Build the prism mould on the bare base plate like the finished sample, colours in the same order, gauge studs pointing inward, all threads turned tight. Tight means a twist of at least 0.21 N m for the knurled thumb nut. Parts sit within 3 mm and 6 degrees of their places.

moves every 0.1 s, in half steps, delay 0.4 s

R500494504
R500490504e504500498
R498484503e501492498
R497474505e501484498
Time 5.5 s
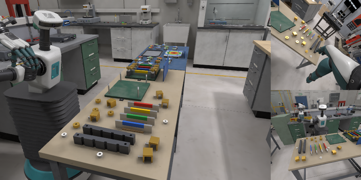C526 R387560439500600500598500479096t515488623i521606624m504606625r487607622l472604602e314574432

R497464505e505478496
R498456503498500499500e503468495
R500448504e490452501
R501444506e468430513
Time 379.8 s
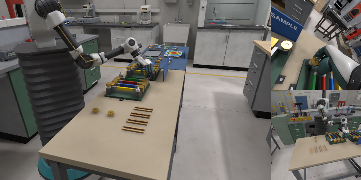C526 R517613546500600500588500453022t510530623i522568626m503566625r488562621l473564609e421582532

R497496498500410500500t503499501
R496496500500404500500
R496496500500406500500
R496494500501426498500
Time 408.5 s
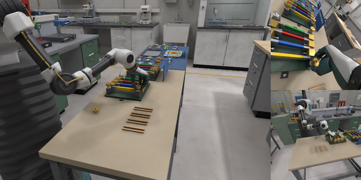C526 R503612497499600501573500568023t516528624i521567626m504567625r488560622l473562610e424580434

R497498498497606501500
R497498498498604499500t500506499m500497499
R497498498498604499500t500508498
R497496498499604502500t500510498i499492498m500496499
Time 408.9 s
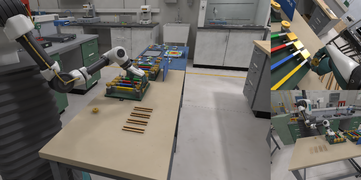C526 R504612497500600501600500502024t516528624i521567626m504567626r488560622l473562610e415584450

R497496498499602502500
R497496498500598500500
R497496498500596500500i499493498
R497496498500588500500t500508498
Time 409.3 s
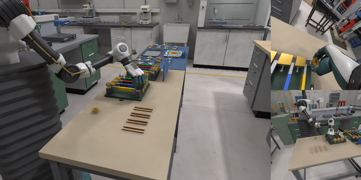C526 R504612497500600500575500434024t516527624i522566626m504567626r488560622l473562610e417578467

R496496500499558502500i499494498
R494496499500524500500m500497499
Rt501508498i499494499
R494496499500500500500t501509498
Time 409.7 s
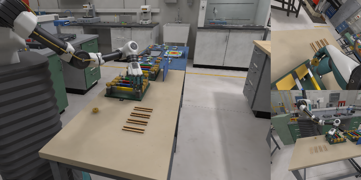C526 R504612497501600500517500401024t516527624i522566626m504566626r488560622l473562610e429564479

Rt500510498
Rt499509498
Rt499508498
Rt499504499i500497499m500499499
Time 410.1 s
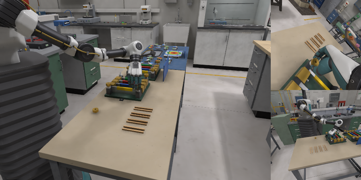C526 R504612497501600500499500400024t516527624i521566626m504566626r488560622l473562610e434557483

Rt500501500i500499500m500499500
R496498500500484500500t500498500i500502500m500502500r500502500l500502500
R496498500500452500500t500496500i500504500m500504500r500505500l500505500
R496498500502424501500t499495500i500506500m500506500r500510500l501509500
R496496500501408498500t499497500m500504500r500510500l500509500
R498496499501402498500t499499500i499502500r500506500l500507500
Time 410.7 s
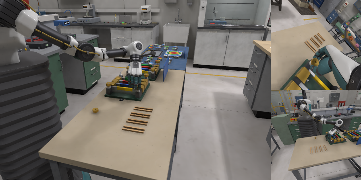C526 R504612497500600499499499400025t517526624i522566626m504566625r488560622l473562610e434556483

R497498501500398500500
R498496499500396500500t499501500i500499499
R497496498498396499500
R497496498499396497500
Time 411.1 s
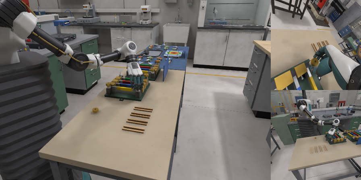C526 R504612497500600500542500409035t516522625i522572626m504572626r488570622l473571610e425569476

R496496500500396500500
R497496501500394500500
R498496499500396500500
R498498499502396501500
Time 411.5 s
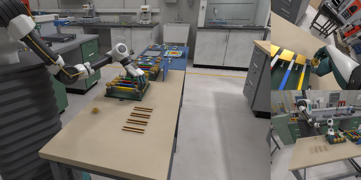C526 R504612497500600500592500460035t515522625i521572625m504572625r488572622l473574610e416580463

R498498499502398501500
R498498499502402501500
R497496501502408501500
R499496502501412503500
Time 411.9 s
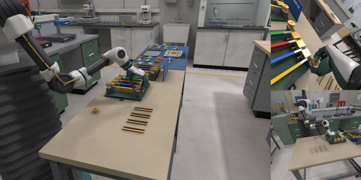C526 R503612497501600499595500532034t515522625i521572625m504572625r488572622l473574610e416584445

R500496500499416502500
R500496500499418502500
R498496499501416503500
R498496499502416501500
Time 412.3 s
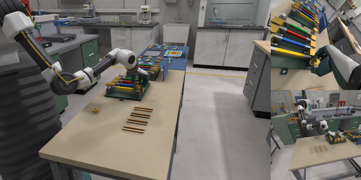C526 R503612497501600500552500585034t515522625i521572625m504572625r488572622l473574610e427578432

R500494500500416500500
R497494501500428500500
R496494502500460500500
R496496500500486500500
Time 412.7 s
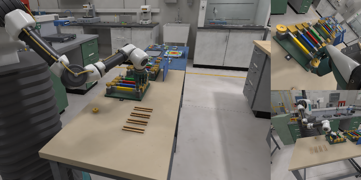C526 R503612497500600499497501600034t515522625i521572625m504572625r488572622l473574610e438570435

hold
hold
R498496499t500504500i500497500m500496500r500496500l500498500
R498498499500502500500t500505500i500496500m500495500r500495500l500497500
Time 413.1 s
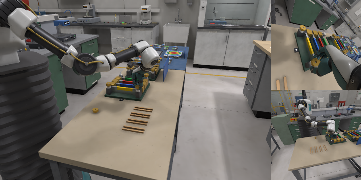C526 R504612497500600500451500587034t515522625i521572625m504572625r488572622l473574610e445562447

Rt500505500m500495500r500495500
R497496501t500503500i500496500m500496500r500497500l500496500
Rt501511497i499495499m500497499r500497500l500494500
Rt502523492i499489497m500494497
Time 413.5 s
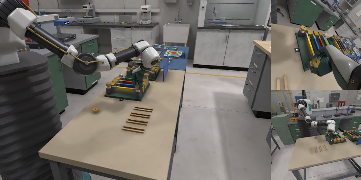C526 R504612497500600500451500587033t515523625i521571625m504571625r488571622l473574610e446562447

Rt502527490i499487496m500493497r500498500
R497496501500506500500t502523492i499488496
R497496501498532499500i499487497m501492498r500498500l500498499
R496496500499560497500t501514496i500490498m501494498
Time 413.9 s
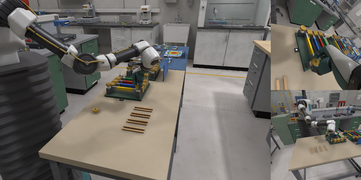C526 R504612497500600500451500587026t516527625i521568625m504567626r488565622l473569610e446562447

R496496500501578498500m501495499l500499500
R496496500500584500500t501514496
R497496501500584500500i499491498
R497498501500582500500
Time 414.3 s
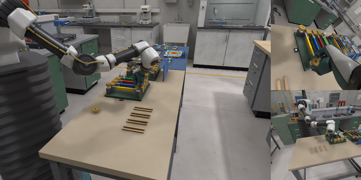C526 R504612497500600500459500591023t515530624i521568625m503566625r488563622l473565609e444564445

R497496501501586498500t502512497i499492498m500495498
R497496501500588500500t502511497i499493498m500496498
R497498501500590500500t502510497
R497498501498594499500t502510498
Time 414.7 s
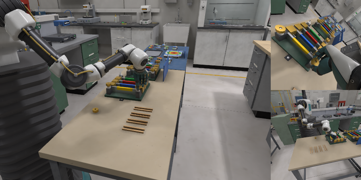C526 R504612497500600500513500599023t514529624i522568625m504567626r488562622l473564609e435572433

R497496501498600499500t502511497
R497496501498602499500t502514496i499491498m500496499
R499496502498606499500m500495499
R500496500498606499500t502515496i499490498r500499500l500499500
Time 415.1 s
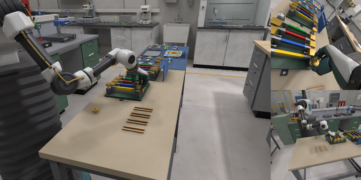C526 R504612497500600500567500574024t515529624i522568625m504567625r488562622l473564609e424580434

R500496500498606499500
R500496500497604501500
R498498499499606502500t502513497i499491498
R498496499500604500500t502512497i499493498m501497499
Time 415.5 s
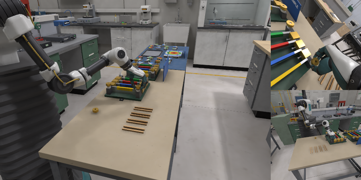C526 R503612497500600501599500512023t515529624i522568625m504566625r488562622l473564609e415584450

R498496499498602499500t502510497i499494498
R498496499498598499500m500498499
R498496499500594500500t501509498
R499496497500586500500t502512497i499493498m500497499
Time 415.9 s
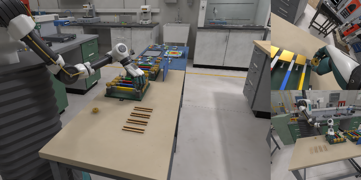C526 R504612497500600500581500442023t515529624i522568625m504566625r488561622l473563609e417578467

R498496496500556500500t502516496i499491498m500496499
R497496498500526500500
R497496498
Rt503515496
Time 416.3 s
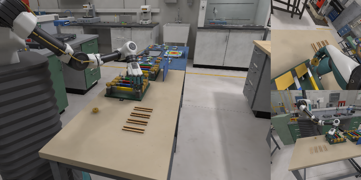C526 R504612497500600500524500403024t515528624i521568625m504566625r488561622l473563609e429564480

Rt503513496i500492498m501497499
Rt501508498i500496499m500499499
Rt500501500i500499500m499500500
R497496498501484498500t499498500i500502500m500502500r500502500l500502500
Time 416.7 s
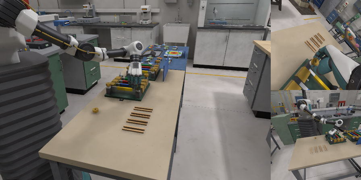C526 R504612497500600500498500400023t515528624i521568625m503565625r488561622l473563609e435556483

R497496498501450498500t500497500i500504500m500504500r500505500l500505500
R496498500500420500500t500497500i500505500m500505500r500505500l500505500
R494498501498406499500i500503500
R496496500498402499500i500499500
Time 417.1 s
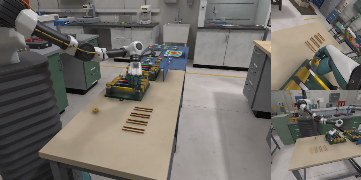C526 R504612497500600500499500400025t515527624i521568625m503566625r488561622l473563609e435556483

R496498500500398500500
R496498500500396500500t500499500i500499500r500506500l500506500
R497496501500396500500m501501500
R498496499500396500500r500504500l500504500
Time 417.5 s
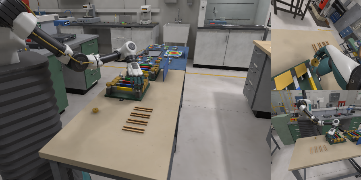C526 R504612497500600500544500410033t515523625i521573625m503570625r488566622l472568609e425569476

R498496499500396500500
R497498498500394500500
R496496500500394500500
R497496501500396500500
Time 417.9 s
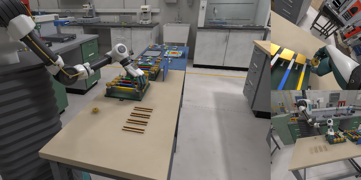C526 R504612497500600500593500462033t515523625i521571625m503571625r488571622l472573609e415581462

R497496501502400501500
R498498499502406501500
R498496499502408501500
R500496500501412503500
